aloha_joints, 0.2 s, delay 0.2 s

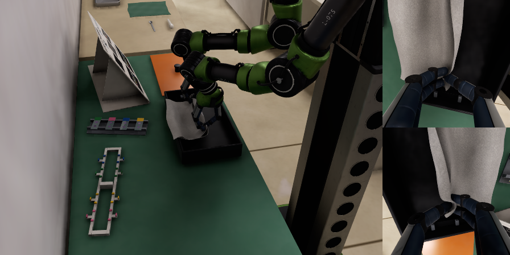R joints 28 -14 96 -14 -111 -28, 294 -353 74, 15 0 -99, 99 -3 15, 0, tips 0 3 141, 12 14 144, -12 14 145. L joints -57 16 62 25 -96 55, 300 -174 74, 16 0 -99, -99 3 -16, 0, tips 0 6 140, 12 -5 144, -12 -6 144. Torso joints 779. Base. Camera 589 844 864, -19 -78 -60, -97 23 0
[-1.002, 0.283, 1.088, 0.440, -1.682, 0.955, 0.00, 0.000, 0.006, 0.140, 0.012, -0.005, 0.144, -0.012, -0.006, 0.144, 0.491, -0.240, 1.681, -0.248, -1.929, -0.494, 0.00, 0.000, 0.003, 0.141, 0.012, 0.014, 0.144, -0.012, 0.014, 0.145, 0.779, 0.000, 0.000, 0.000]

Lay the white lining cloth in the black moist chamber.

[-1.051, 0.261, 1.051, 0.517, -1.655, 0.977, 0.00, 0.000, -0.014, 0.128, 0.012, 0.014, 0.133, -0.012, 0.012, 0.135, 0.535, -0.283, 1.652, -0.303, -1.918, -0.532, 0.00, 0.000, 0.025, 0.124, 0.012, -0.007, 0.135, -0.012, -0.006, 0.135, 0.779, 0.000, 0.000, 0.000]
